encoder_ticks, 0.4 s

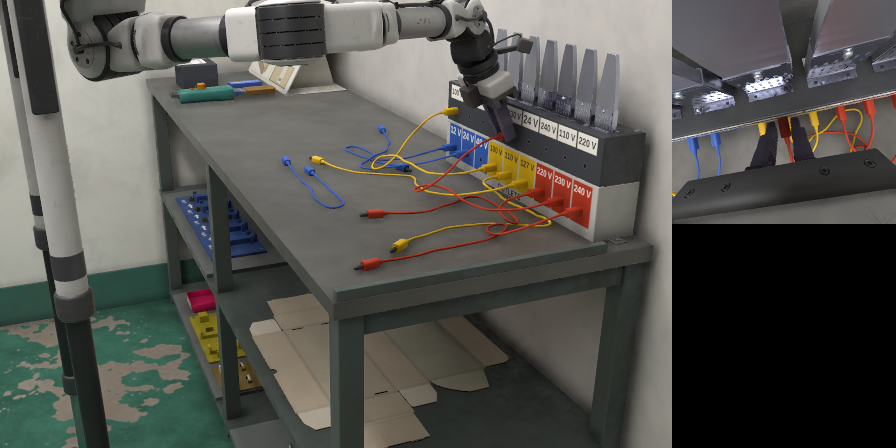R joints 62 97 -94 85 85 -64 30, 881 -201 124, 43 -4 -90, -8 -100 0, 19. Torso joints 619. Base. Camera 22 -1338 489, 39 85 -36, 91 -42 -1
2754,3153,979,3016,3010,1320,2393,19,619,0,0,2048

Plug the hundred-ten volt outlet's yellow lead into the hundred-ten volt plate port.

2763,3158,985,3030,3013,1314,2397,28,619,0,0,2048
